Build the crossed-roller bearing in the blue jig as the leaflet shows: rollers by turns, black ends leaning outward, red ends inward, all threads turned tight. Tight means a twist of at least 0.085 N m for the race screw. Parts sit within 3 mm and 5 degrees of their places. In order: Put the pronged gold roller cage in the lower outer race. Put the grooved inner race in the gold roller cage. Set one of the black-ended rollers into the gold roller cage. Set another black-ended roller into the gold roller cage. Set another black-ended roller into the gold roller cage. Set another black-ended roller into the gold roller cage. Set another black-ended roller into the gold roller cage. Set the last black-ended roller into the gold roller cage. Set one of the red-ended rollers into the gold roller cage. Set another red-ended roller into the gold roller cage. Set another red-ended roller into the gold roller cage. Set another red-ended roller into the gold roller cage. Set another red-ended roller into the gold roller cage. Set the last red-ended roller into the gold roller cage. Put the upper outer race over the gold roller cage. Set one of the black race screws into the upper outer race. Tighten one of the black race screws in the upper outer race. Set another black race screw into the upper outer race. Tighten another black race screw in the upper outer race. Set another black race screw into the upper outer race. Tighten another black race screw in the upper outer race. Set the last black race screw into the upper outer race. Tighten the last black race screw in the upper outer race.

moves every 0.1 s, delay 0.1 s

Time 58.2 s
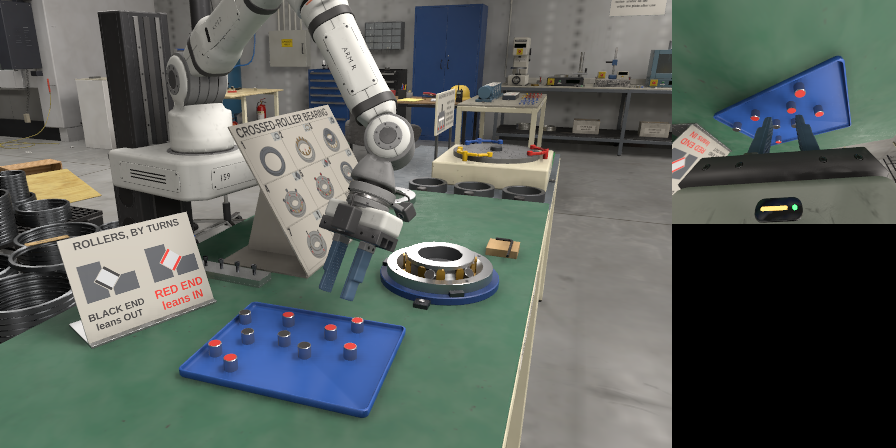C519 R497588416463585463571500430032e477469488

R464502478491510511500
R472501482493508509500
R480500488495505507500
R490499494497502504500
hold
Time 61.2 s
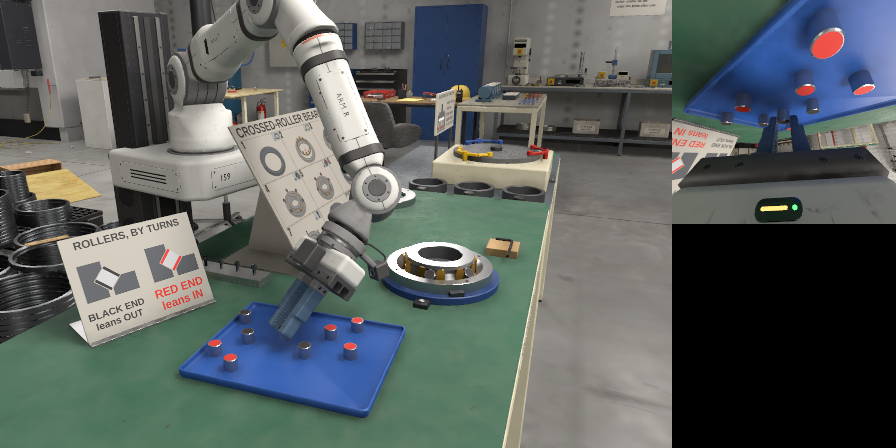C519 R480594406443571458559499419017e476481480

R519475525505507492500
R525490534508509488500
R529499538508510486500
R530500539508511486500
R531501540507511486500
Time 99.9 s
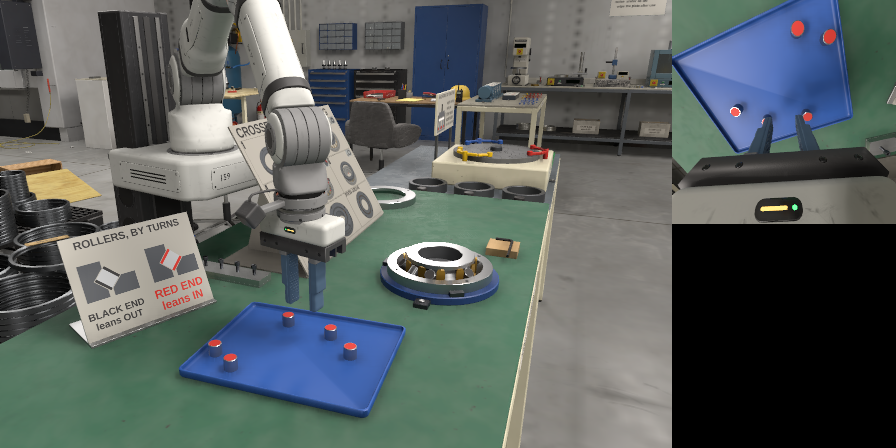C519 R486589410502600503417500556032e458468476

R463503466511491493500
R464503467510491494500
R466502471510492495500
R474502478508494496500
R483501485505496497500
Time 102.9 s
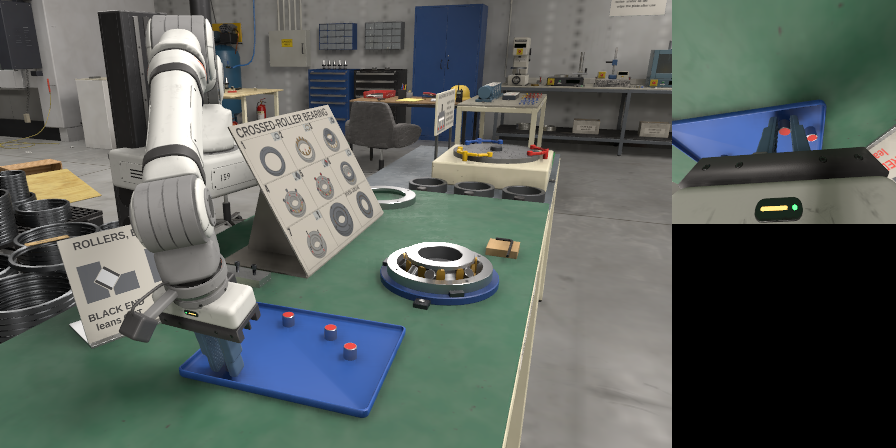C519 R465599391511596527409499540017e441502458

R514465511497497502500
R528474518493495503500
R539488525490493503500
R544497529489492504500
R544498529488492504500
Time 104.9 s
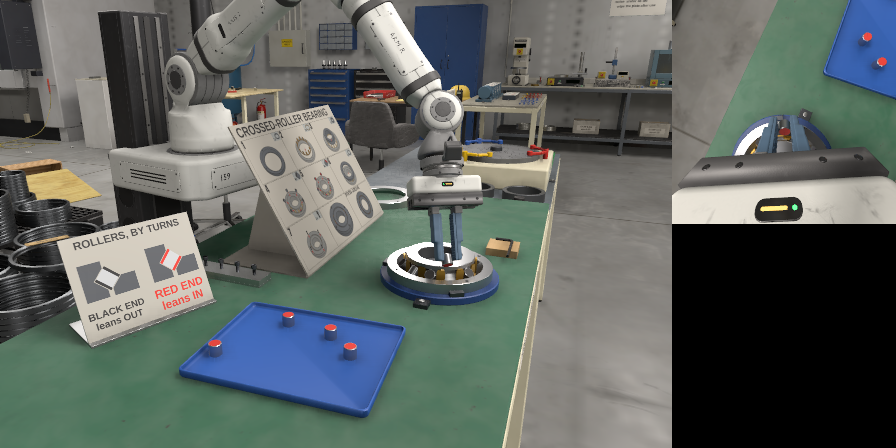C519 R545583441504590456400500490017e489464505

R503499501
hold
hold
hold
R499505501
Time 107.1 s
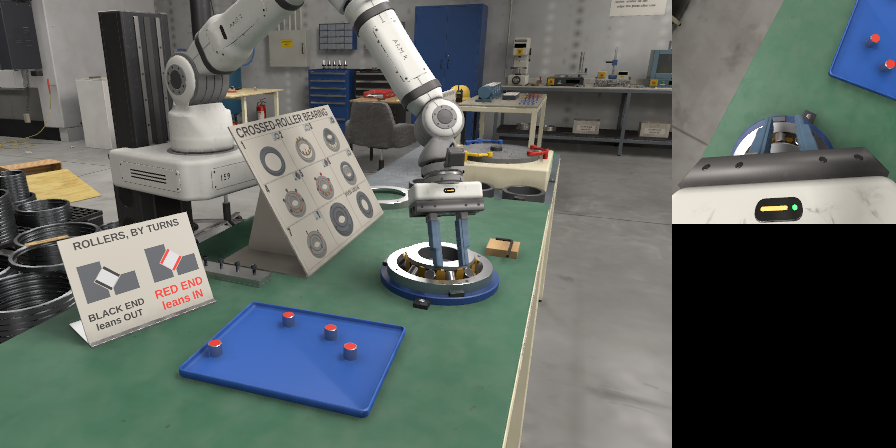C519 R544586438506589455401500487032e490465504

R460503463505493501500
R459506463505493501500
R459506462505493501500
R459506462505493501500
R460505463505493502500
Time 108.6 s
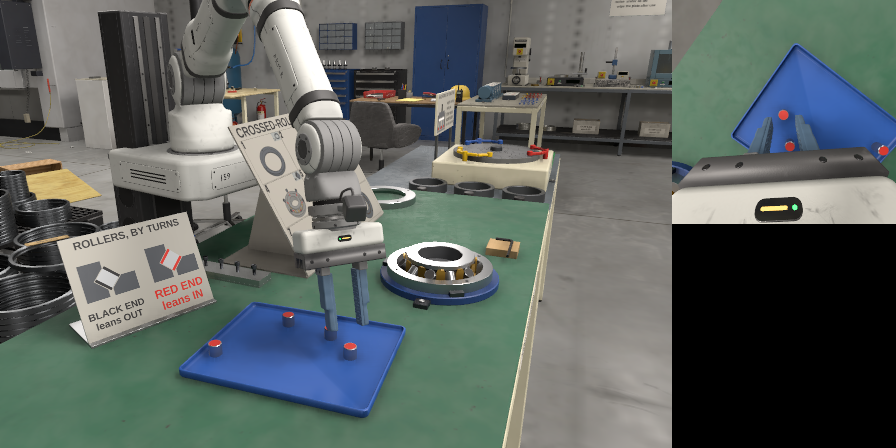C519 R503590400510596473407500463032e463471477

R500515500
R501519500
R501517500
R500513500
R500508500
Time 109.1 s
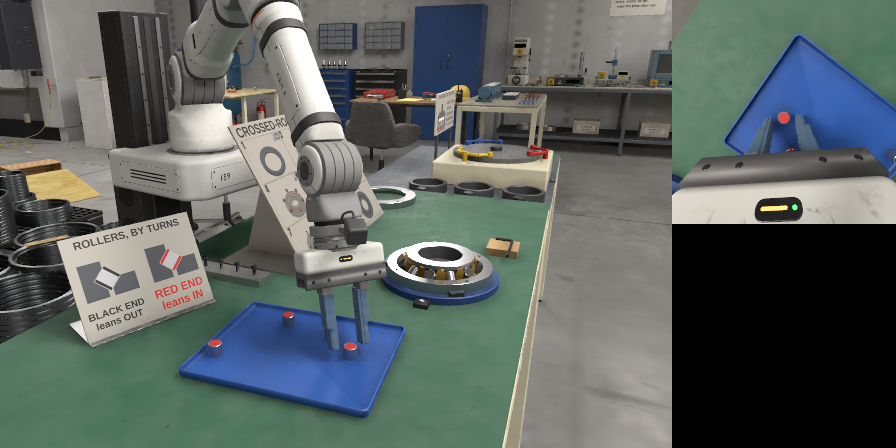C519 R503598400510596473407500464032e465476475

hold
hold
R499500500500500500481
R499500500
hold
hold
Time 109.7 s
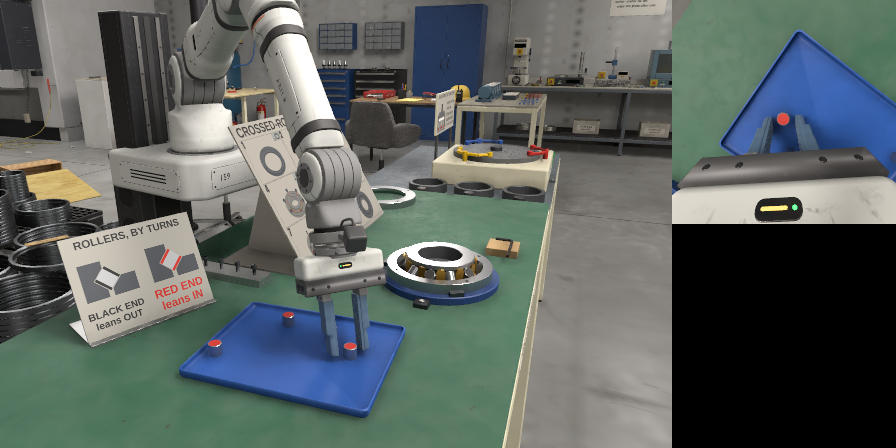C519 R503600400510596473407500464029e465477474

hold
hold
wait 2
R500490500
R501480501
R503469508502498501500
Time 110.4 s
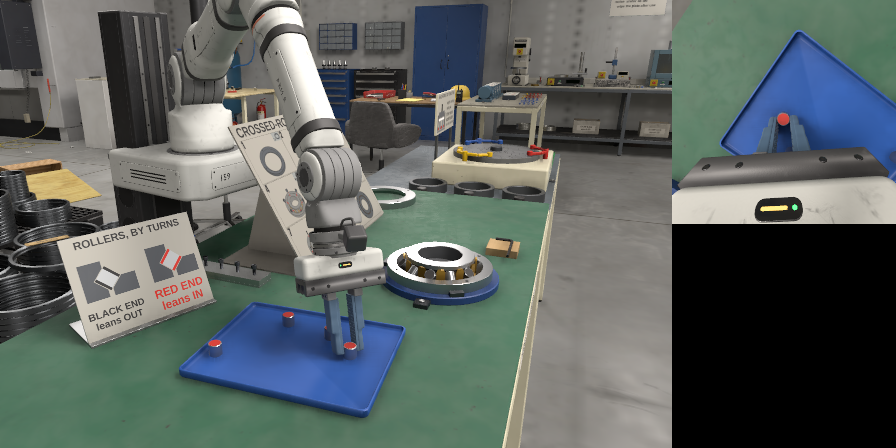C519 R503598400510596473407500464017e465476475

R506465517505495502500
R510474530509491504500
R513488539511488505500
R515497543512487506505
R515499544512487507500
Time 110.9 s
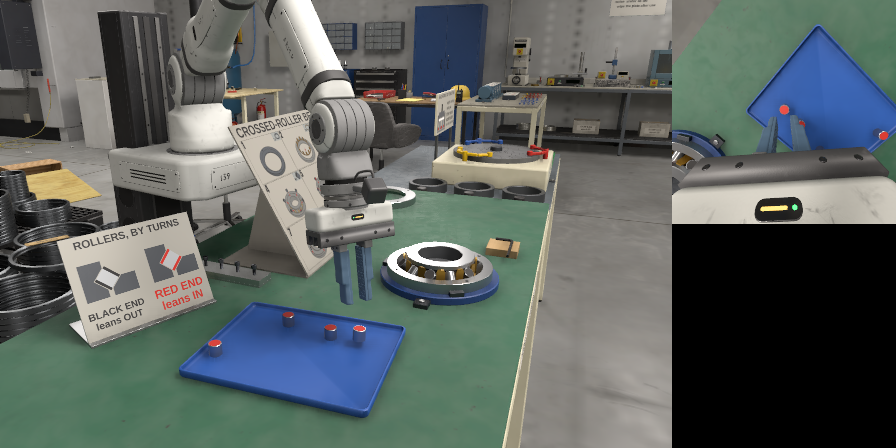C519 R507585411508598484412499453016e465466481

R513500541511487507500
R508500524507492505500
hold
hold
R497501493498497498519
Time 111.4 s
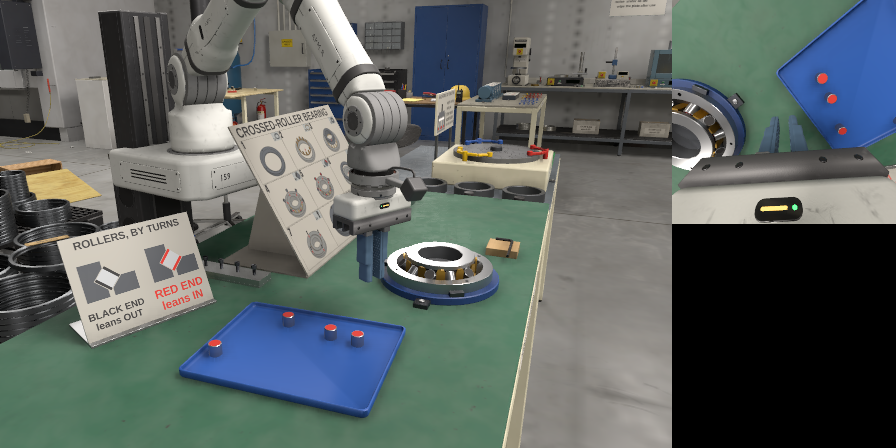C519 R513585427500600499421499439013e471466485

R494503486495494496500
R491506478493492493500
R489507474491491491500
R489507472491490491500
R489506473491490491500
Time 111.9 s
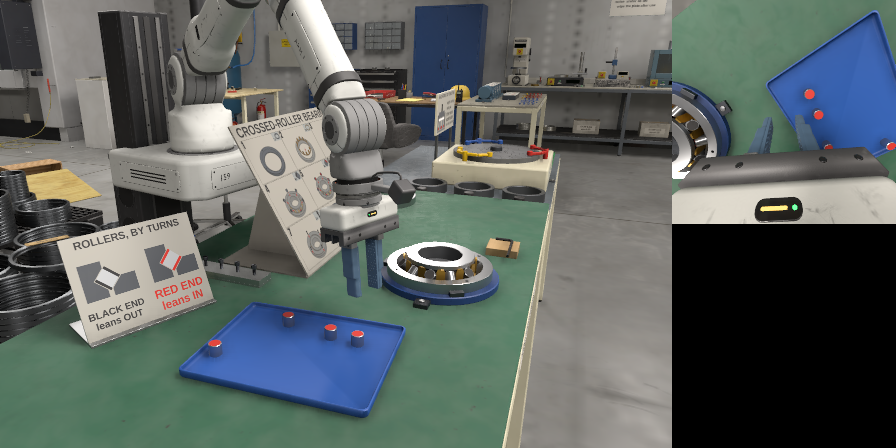C519 R509587418509599491428500430032e466466482

R491506477493491492500
R493504483495493494500
R496501491497496497500
R499500497
hold
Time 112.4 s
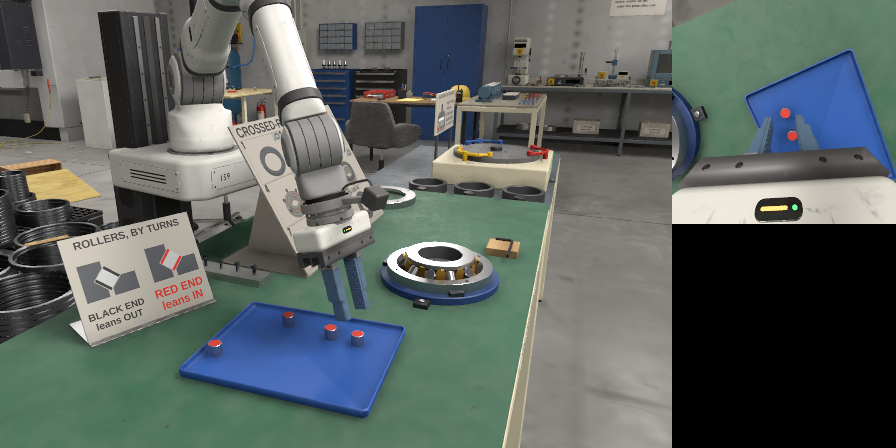C519 R505590408523596482439500421032e461468478

hold
hold
R501508500
R501516499
R501520498
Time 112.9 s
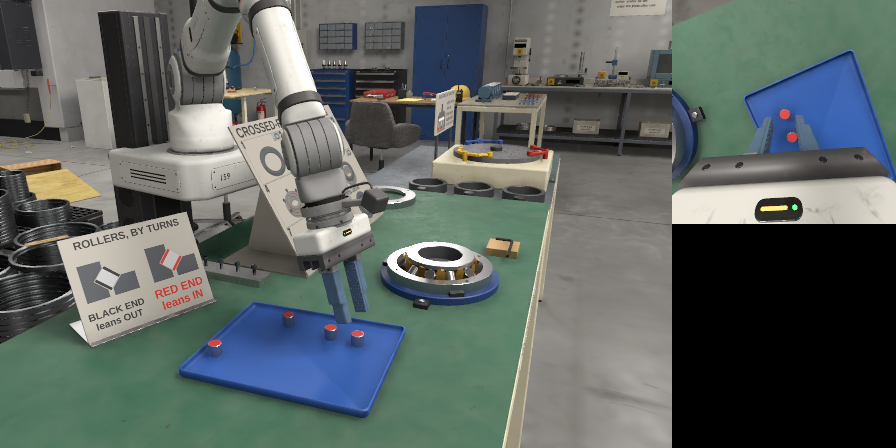C519 R505592408523596482439500421032e461468477

R500517498
R500513499
R500508499
R500504500
hold
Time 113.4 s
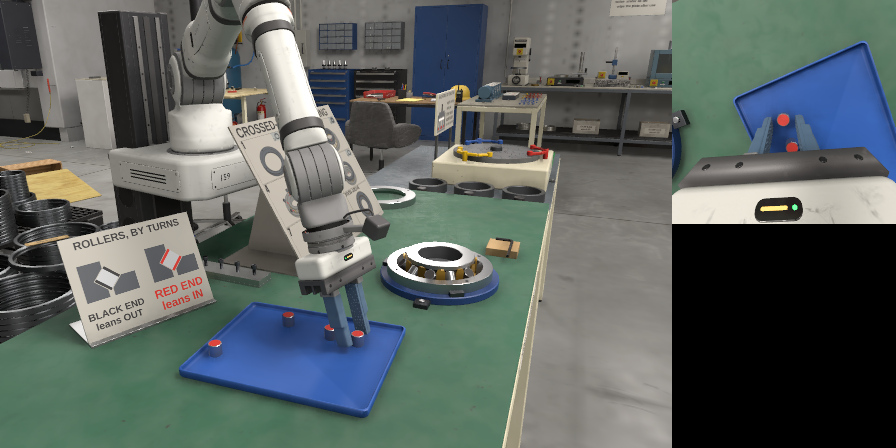C519 R506600407523596482439500421032e462474474

hold
R500500500500500500481
R500500500
hold
hold
hold
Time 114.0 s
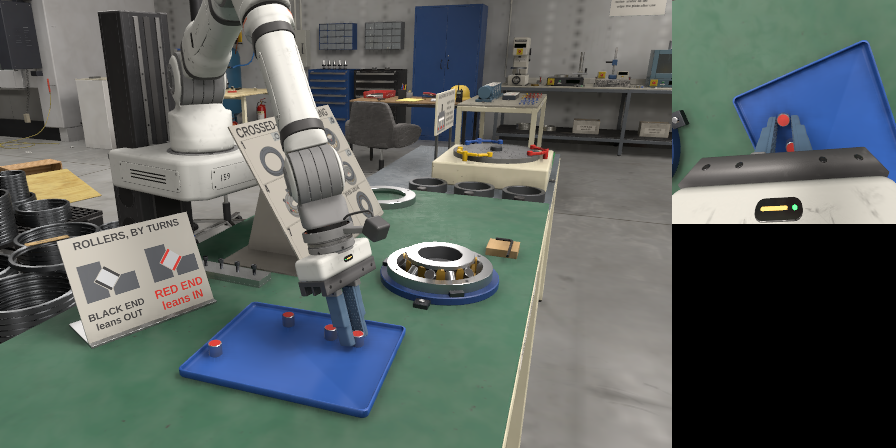C519 R506600407523596482439500421018e462475474

hold
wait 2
R500490500
R500479502
R502468510502499502500
R506465521504498506500
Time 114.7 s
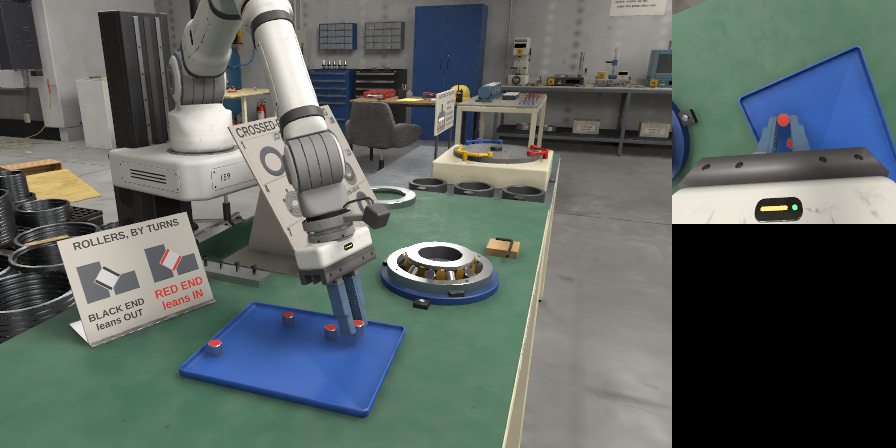C519 R506594408523596482439500421017e462472476

R512475535507496510500
R516489547510495513500
R517497553511494515500
R517498554511494516500
R516498554510494517500
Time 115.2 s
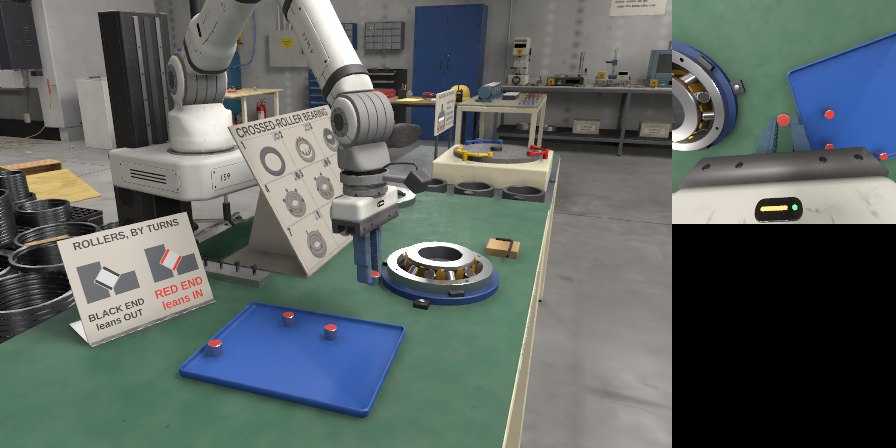C519 R513585429503600498446500416017e469463486

R517498553510494517500
R517497552510494516500
R517497552510495516500
R516497550509495516500
R515497546508495515500
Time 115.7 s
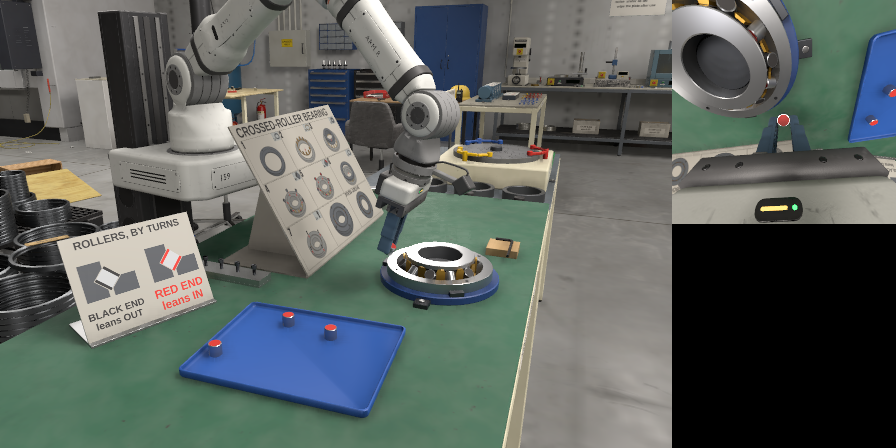C519 R521584457472595513455499411017e483466496

R512497536506496511500
R507498524504497508500
R503499512
R501500504
hold
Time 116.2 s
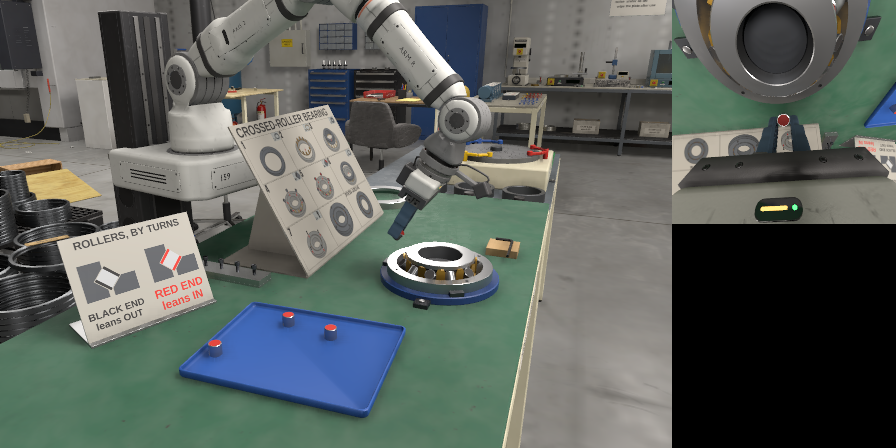C519 R526583471457588518460499408017e492471503

hold
hold
R501506499
R501512499
R502516499
R502516499
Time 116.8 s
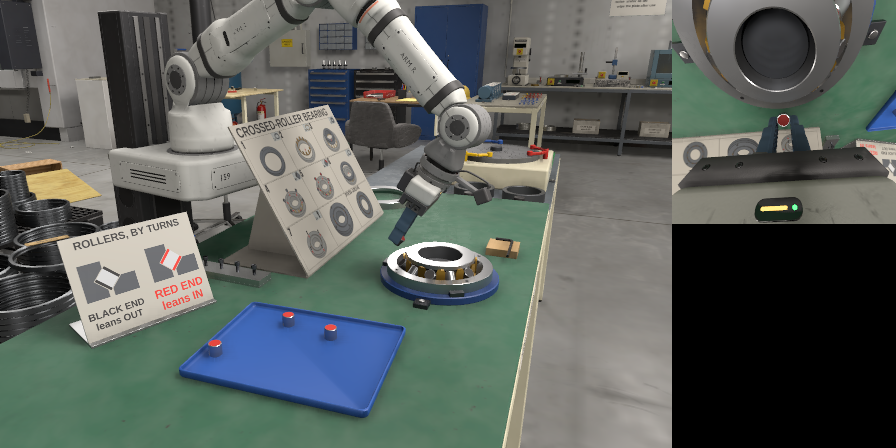C519 R526586471457588518460499409017e493473502

R502514499
R503509499500500500510
R502504499500500500507
hold
hold
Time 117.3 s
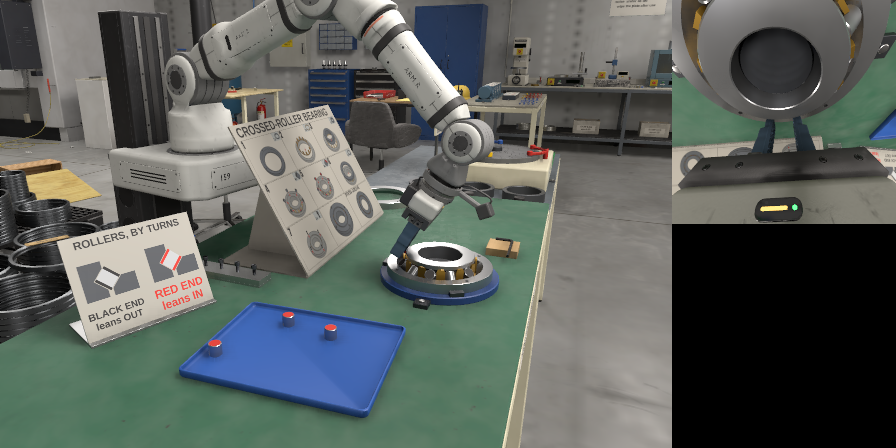C519 R527592470457588518460499408027e495478501

hold
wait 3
R497491501
R493482500500500500508
R482480489500500499500
R472485476500500498500
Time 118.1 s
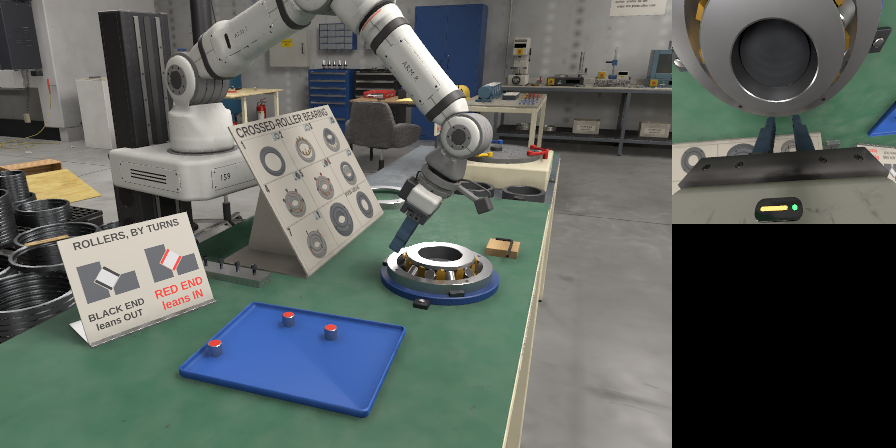C519 R526588470457588518460499409024e494475501

R465494466499500498500
R462500462499500497500
R461504460499500497500
R461504458498500497500
R461504458498500497500
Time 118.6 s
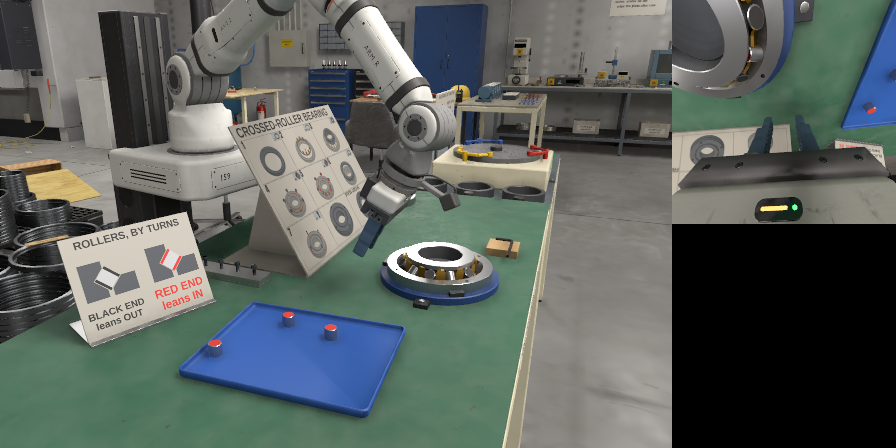C519 R508585453461591517460500409032e482469492

R461503459498500497500
R461503459499500497500
R461504459499500497500
R462504459498500498500
R462504459498500498500
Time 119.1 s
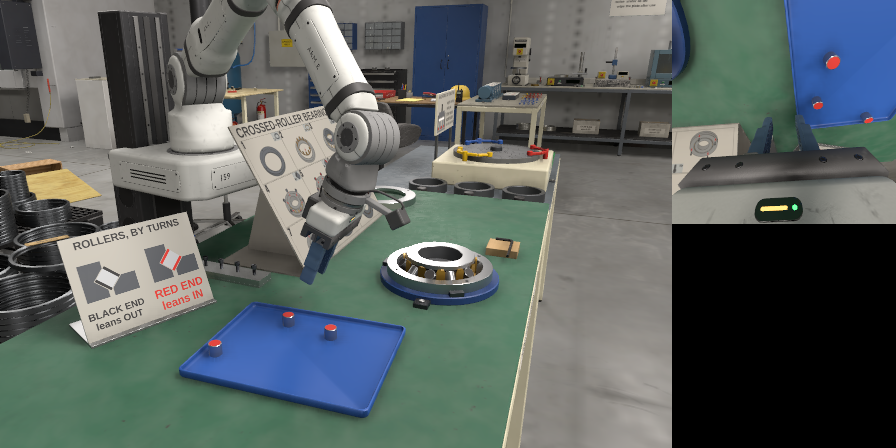C519 R488587431467593516459501409032e469470481

R462503459498499497500
R461503459498499497500
R463503461498500497500
R466504464
R474502472499500498500
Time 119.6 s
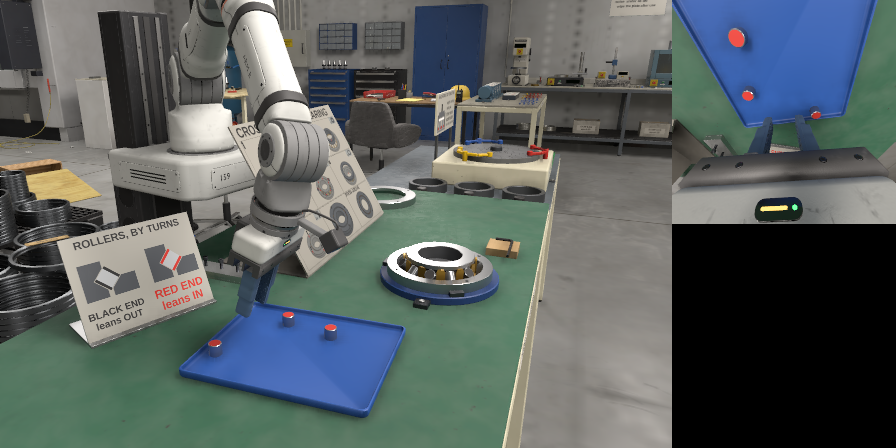C519 R468589409471595513460500408032e456476470

R483502482
R491500491
hold
hold
hold
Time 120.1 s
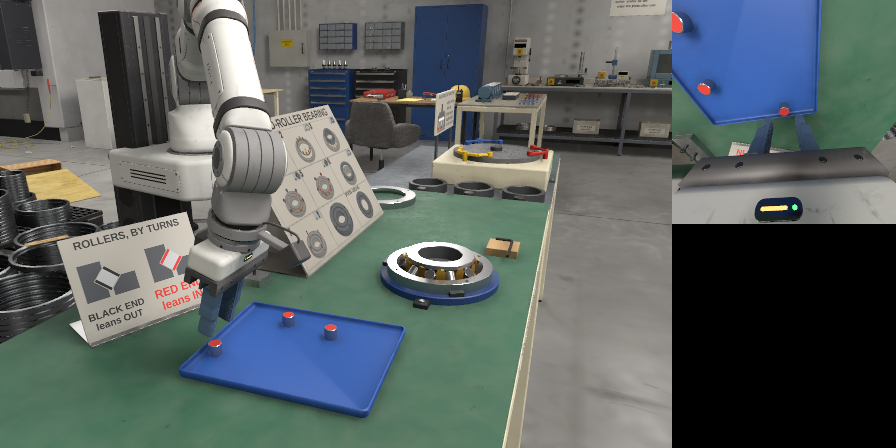C519 R460590400473596512460500408032e450480466

hold
R501508499
R501516498
R501520498499500500500
R500519499
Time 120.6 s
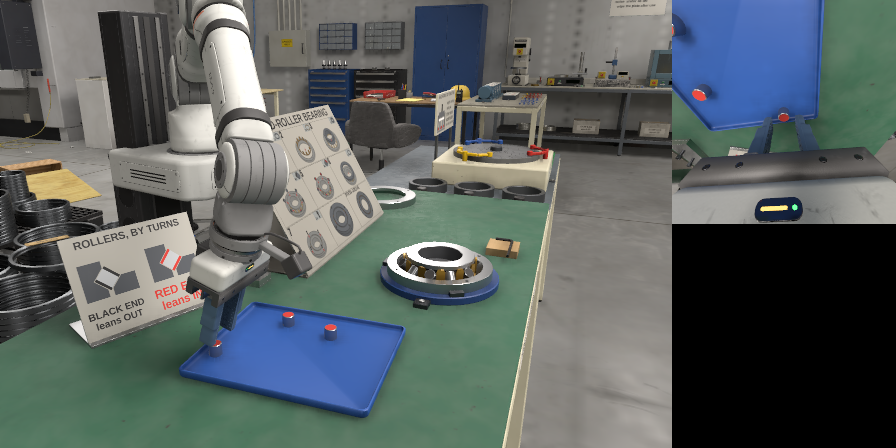C519 R460594400473596512460500408032e451483466

R500514499
R500509500
R500504500
hold
hold
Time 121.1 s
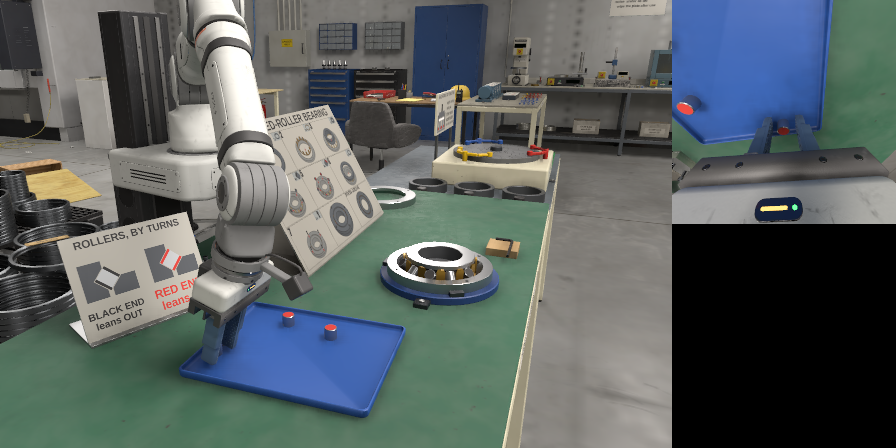C519 R460600400473596511460499408032e451487464

R500500500500500500481
hold
hold
R500499500
hold
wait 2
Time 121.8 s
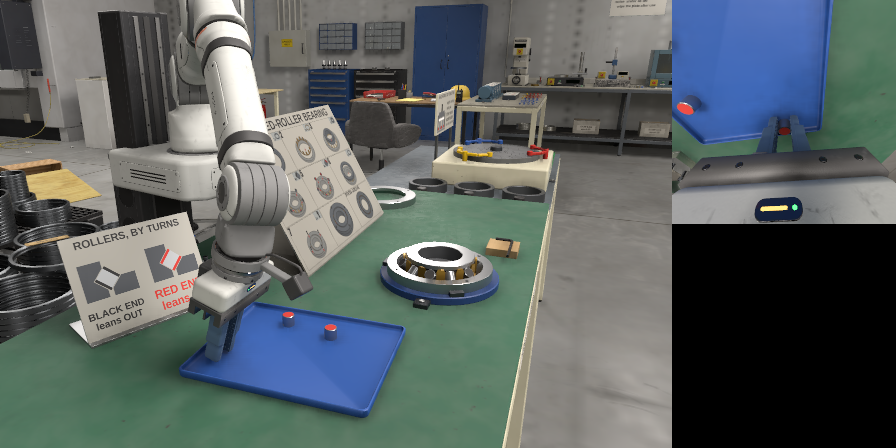C519 R460600400473596511460499408017e451487464

hold
R500491500
R501480501
R508468504499500498500
R518465510499500497500
R533474518498500494500
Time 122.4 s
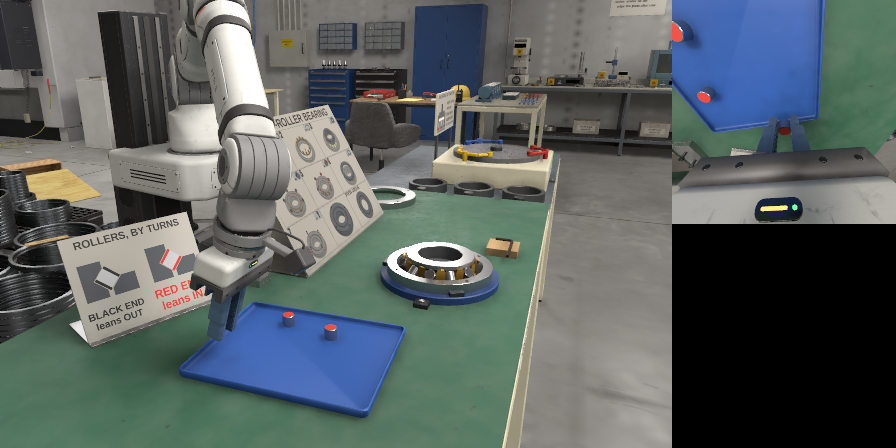C519 R462590401475596510460499409017e451481466

R545489524497500491500
R550497526496500490500
R551499526495500490500
R551499527495500490500
R551499527496500489500
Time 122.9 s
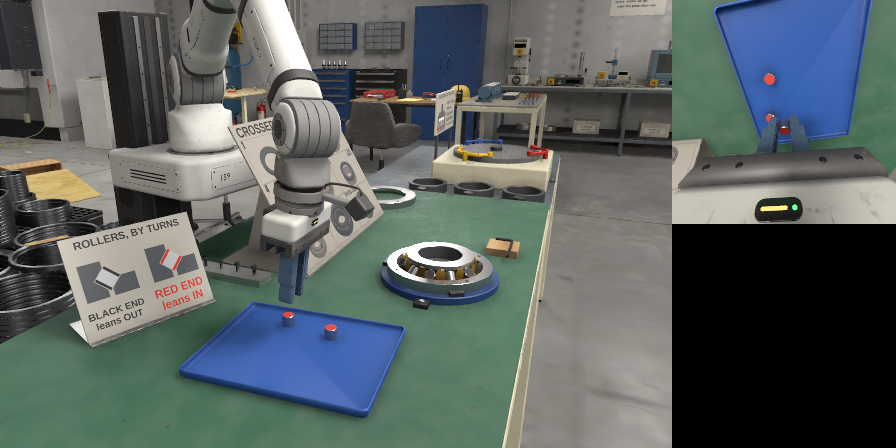C519 R486585413490599503460499408017e458469476

R551498527496500489500
R551498526496500489500
R551498526496500490500
R551498526496500490500
R551499526495500489500
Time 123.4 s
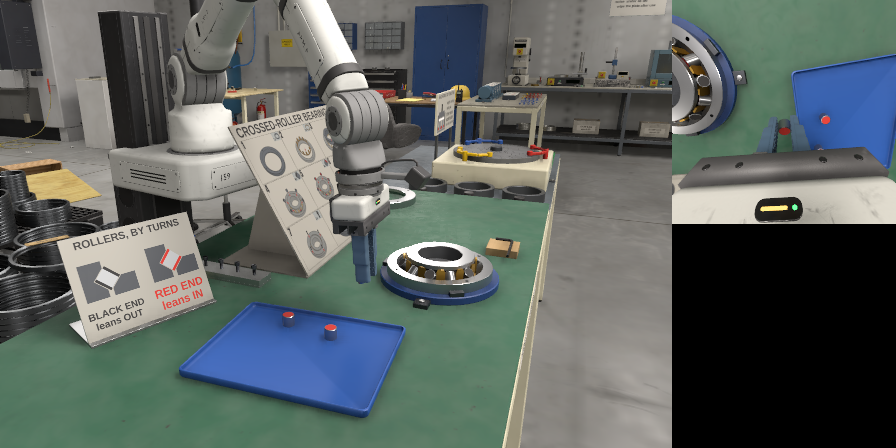C519 R513585428509600496460499409017e468462485

R551498527495500489500
R550497527496500489500
R550497526496500490500
R551498526496500490500
R551498526496500490500
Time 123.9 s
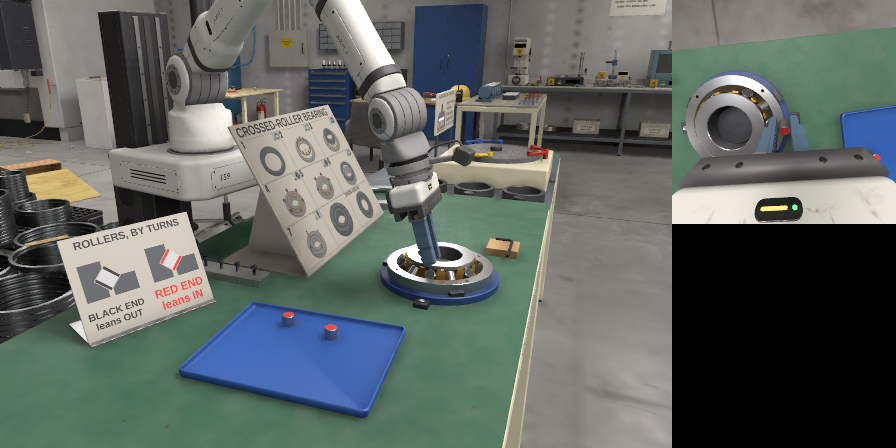C519 R540584442527595487459499409017e477460495

R548498525496500490500
R544497523496499490500
R534497518497499492500
R523498512498500495500
R511499505
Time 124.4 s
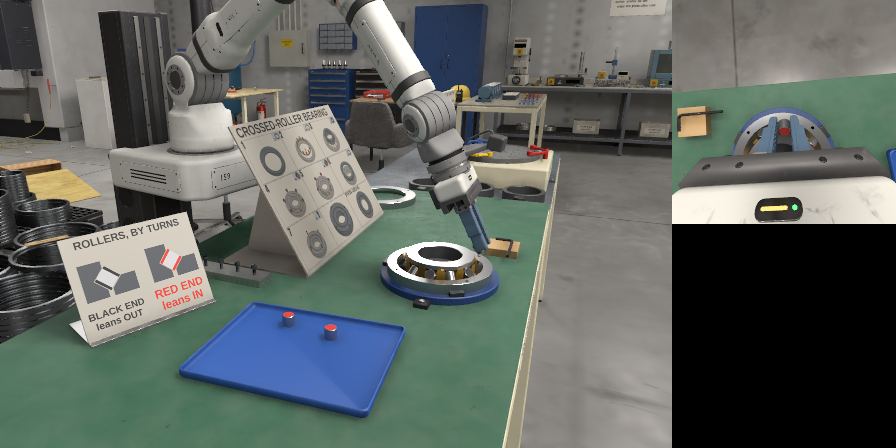C519 R562583454542589482460500409017e486462503

hold
R500500500
hold
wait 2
R499505500
R498511500
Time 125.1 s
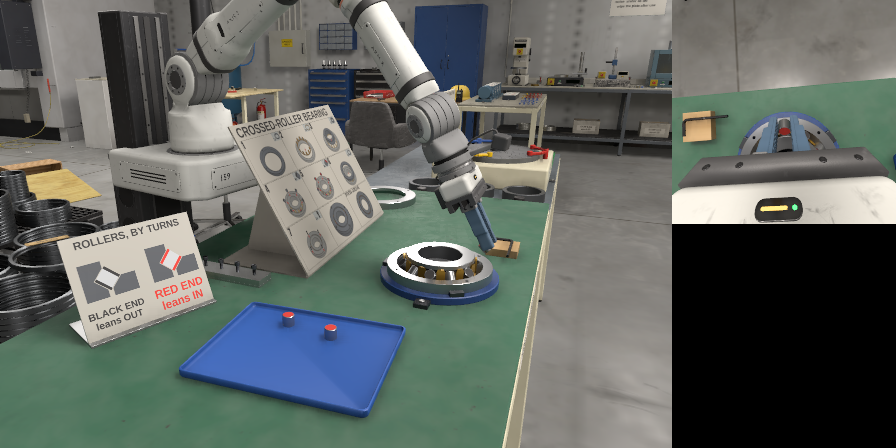C519 R564583454543589481459500409017e487463504

R498516501
R498516501
R498513501
R498508501500500500510
R498503501500500500507
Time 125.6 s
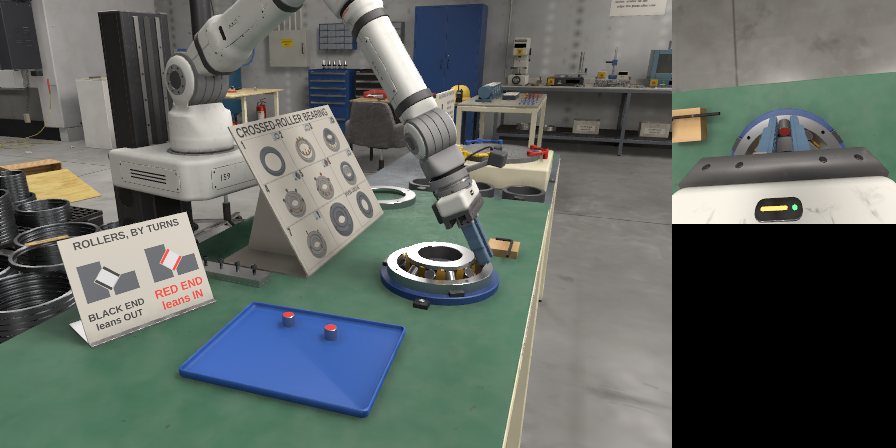C519 R563590455542589481459500409017e489467503

hold
R500500500
hold
R500500500
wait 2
R501492499
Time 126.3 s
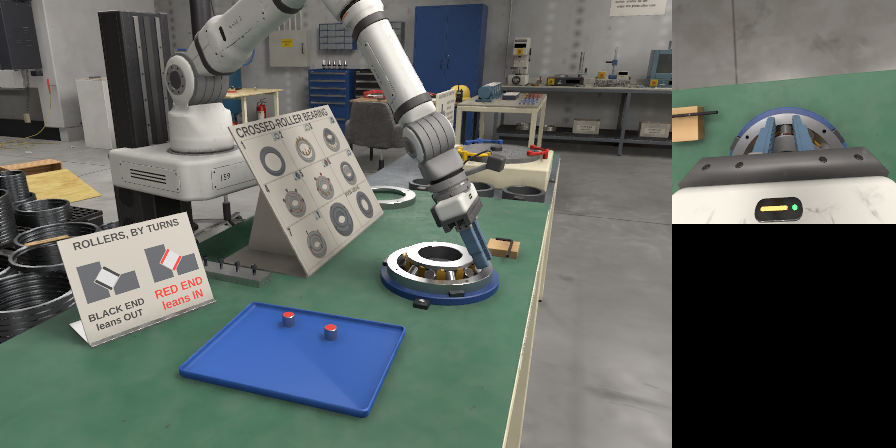C519 R563591455542589481459500409024e489467502

R501484497500499500508
R490482490501497504500
R476487482504494509500
R464495475505491512500
R458501473505490514500
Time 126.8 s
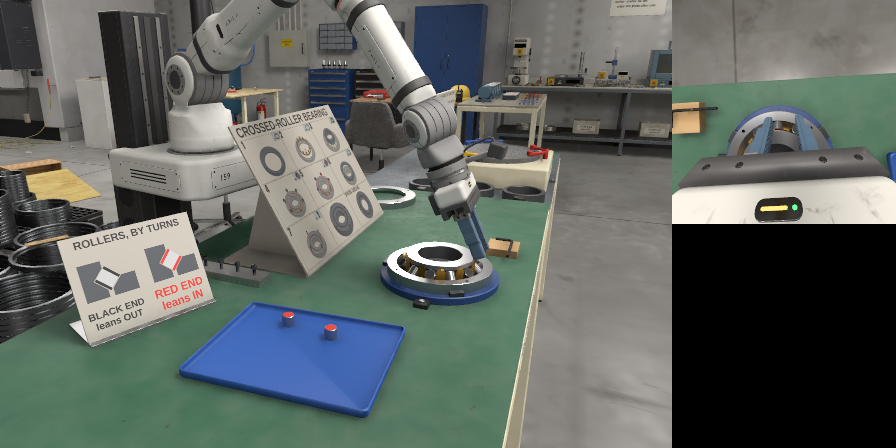C519 R559585451538591485464500407032e486464501

R456505473504490515500
R456505473504490515500
R455505472503490515500
R455504472503490515500
R455504472502490515500
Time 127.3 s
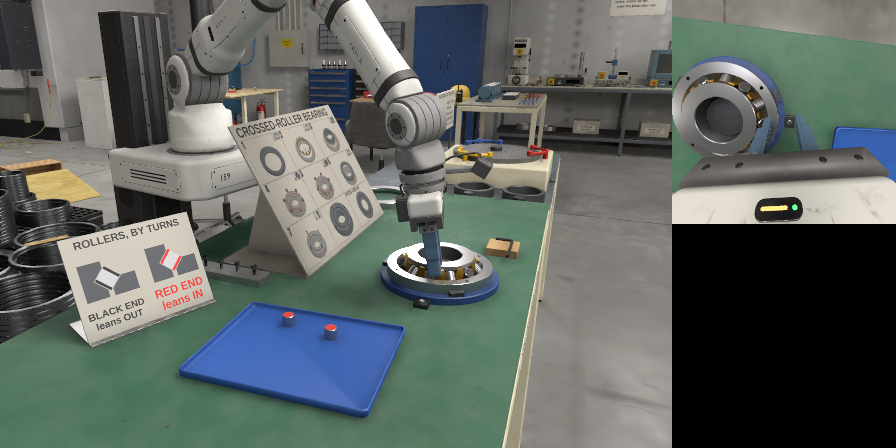C519 R536587436514599497481500402032e479468491

R456504472502490515500
R456504471501490515500
R456504471500490515500
R457503472500490515500
R461502475499491514500
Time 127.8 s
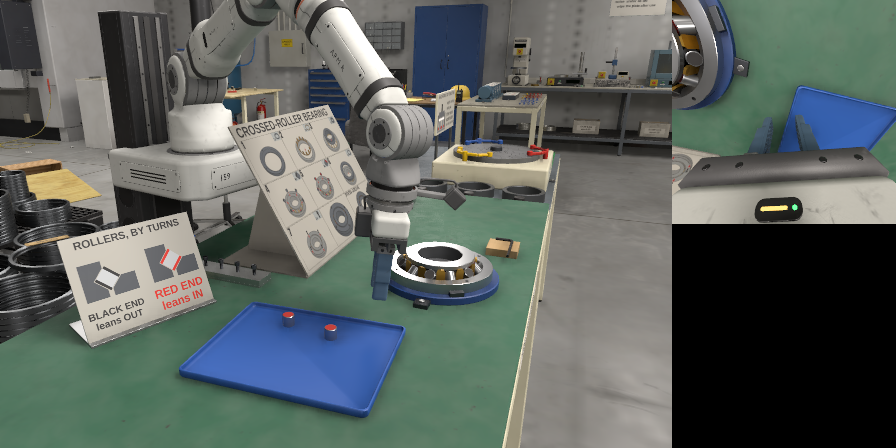C519 R512589421487599500500500400032e475475482

R470502481499493511500
R480501487499495507500
R490501493
hold
hold
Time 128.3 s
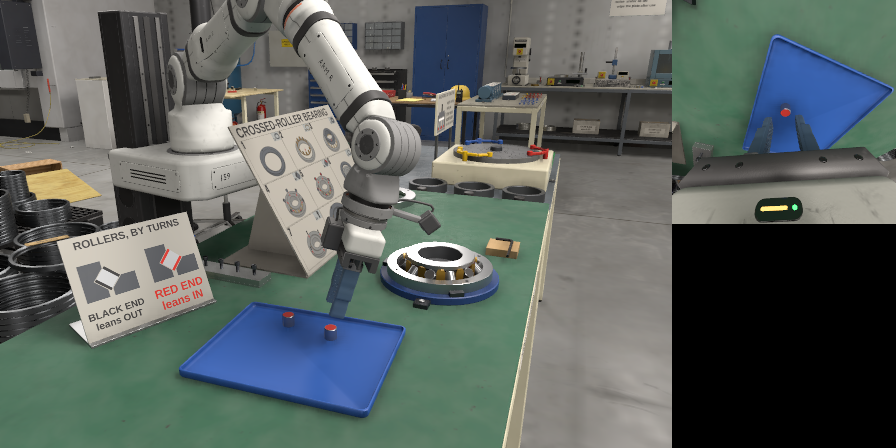C519 R499590412471596497511500401032e472480477

hold
hold
R501508500
R501516499500500501500
R501520499
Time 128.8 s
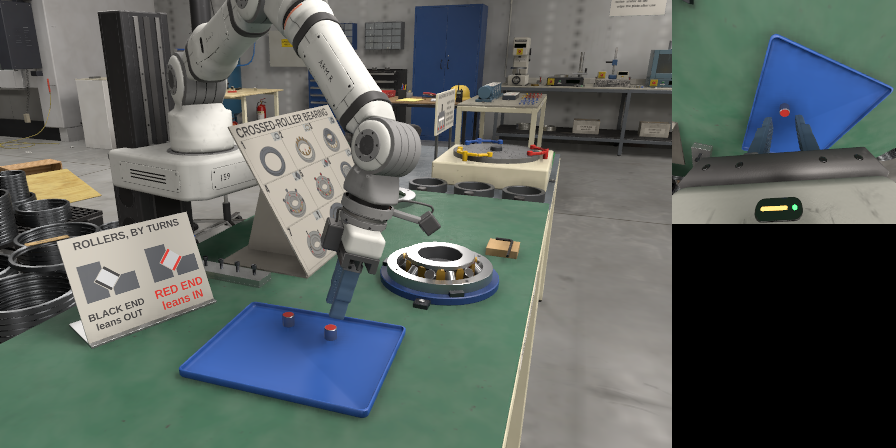C519 R499591411471596497511500401032e472481477

R501519499499500500500
R500513500
R500508501
R500504500
hold
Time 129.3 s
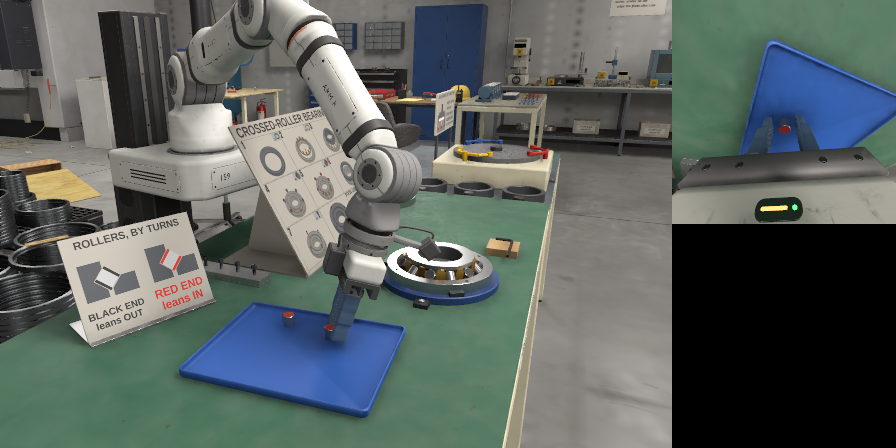C519 R499599411471596496511499401032e474487476

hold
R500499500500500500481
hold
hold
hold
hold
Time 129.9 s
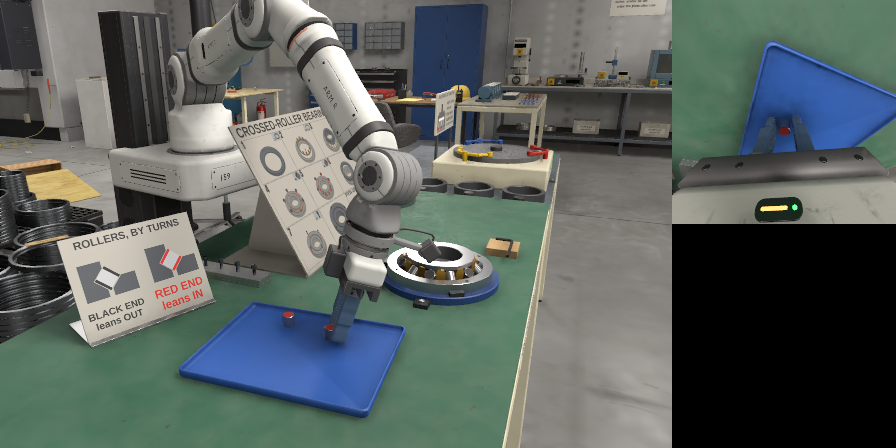C519 R499600411471596496511499401019e474487475

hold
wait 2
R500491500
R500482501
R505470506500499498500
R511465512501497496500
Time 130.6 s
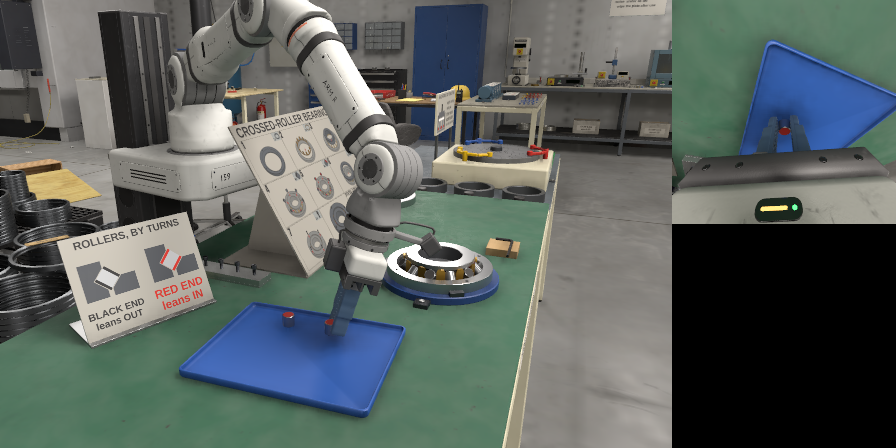C519 R499596411471596496511499401017e474485476

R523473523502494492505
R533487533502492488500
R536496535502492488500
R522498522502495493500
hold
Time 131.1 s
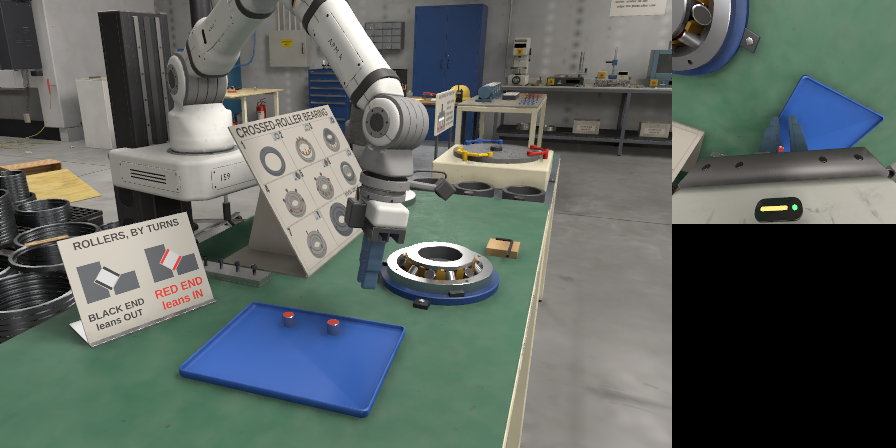C519 R512585424486599496522499402013e474470485

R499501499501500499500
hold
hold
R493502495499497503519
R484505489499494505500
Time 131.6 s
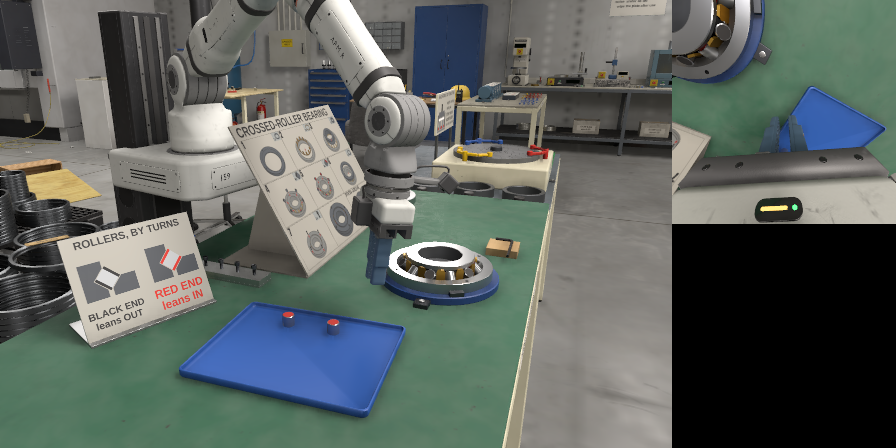C519 R514585426489599497523500403013e475469485

R475508484498490508500
R471509481497488510500
R475507483497490509500
R482505486497493507500
R490502493498496504500
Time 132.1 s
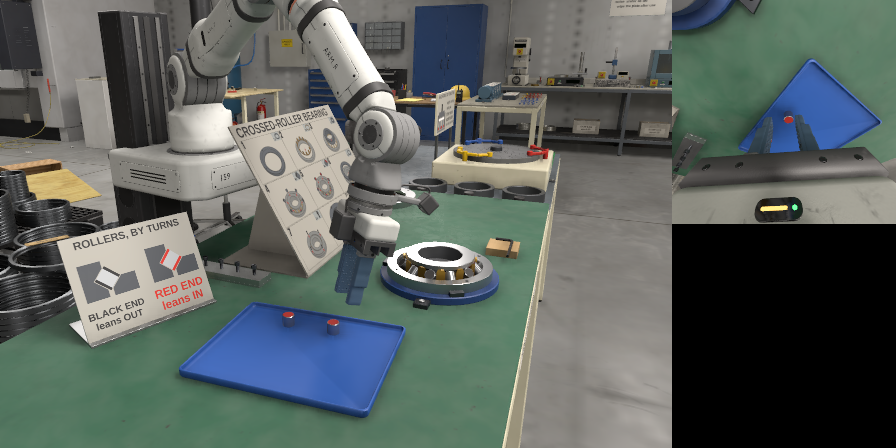C519 R502589418476597490539500408032e473473482

hold
hold
R500500500
hold
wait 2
R500508500
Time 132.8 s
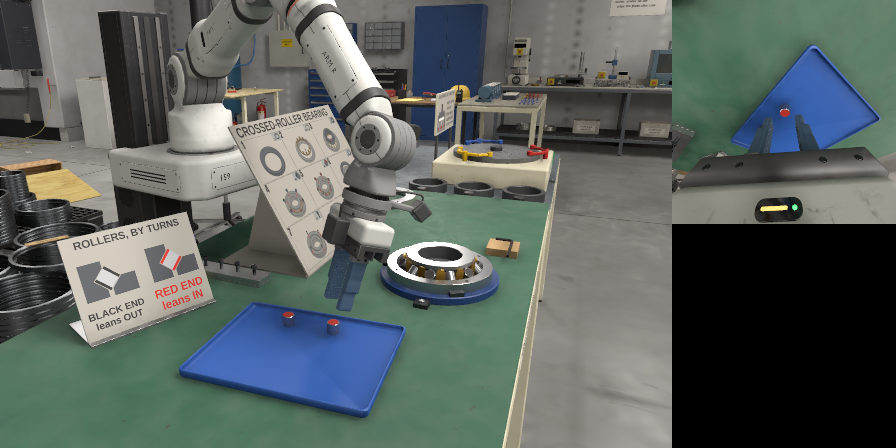C519 R500590416473596488542500409032e473474481

R500516499
R500520498499500500500
R500519498
R500514500
R500509500
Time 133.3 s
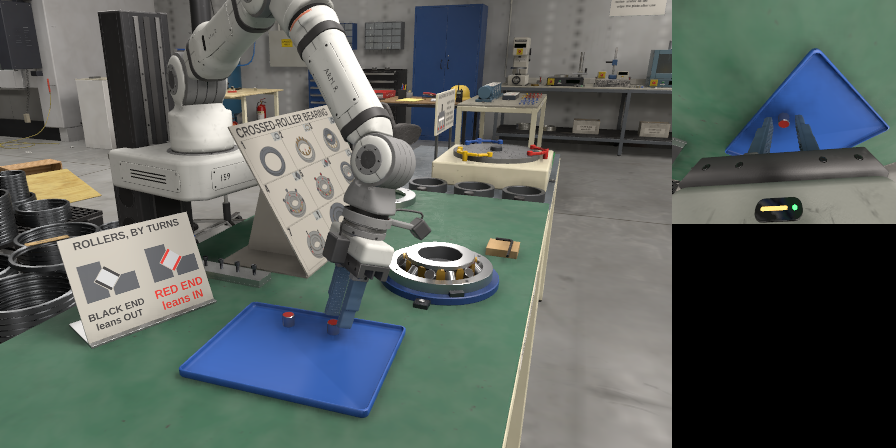C519 R500597415473595487542499409032e474479480

hold
hold
hold
R500499500500500500468
hold
hold
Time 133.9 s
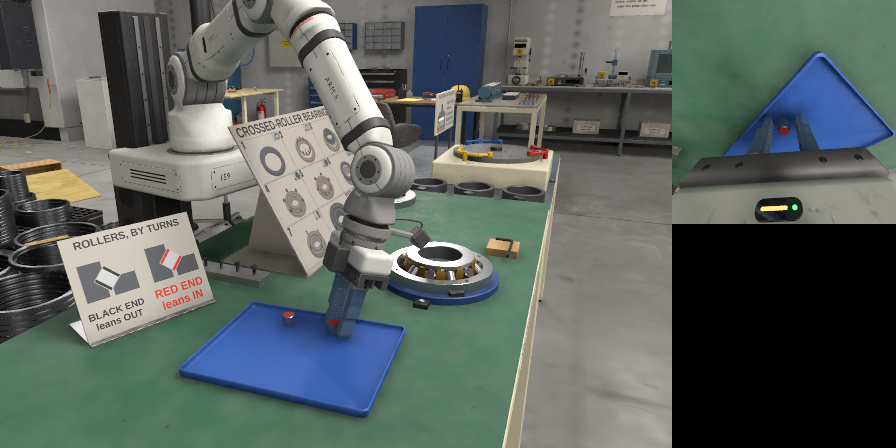C519 R500600415473595487542499409032e475480479

hold
hold
hold
hold
hold
R500491501
